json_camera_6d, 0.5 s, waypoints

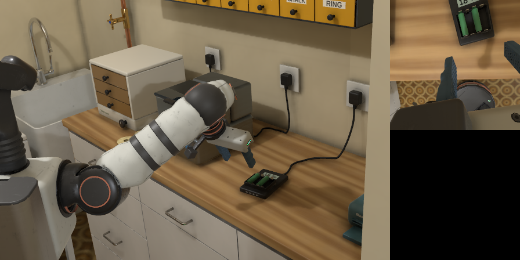R 92 72 1445, 37 63 68, 77 19 -60, 70. Camera 809, -9 -90 -42
{"arm": {"position": [0.092, 0.072, 1.445], "rotation": [0.514, -0.748, 0.420, 0.775, 0.195, -0.601], "gripper": 0.070}}

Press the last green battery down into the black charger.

{"done": true}
